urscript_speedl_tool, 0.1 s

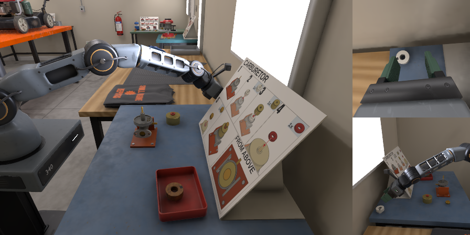R 209 350 812, 79 61 9, 11 1 -99, 59. Camera 427, 0 48 88, 100 0 0

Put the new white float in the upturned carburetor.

speedl(in_tool([0.030, -0.082, 0.079, 0.25, 0.48, -0.16]), a=5)
rq_move(95)
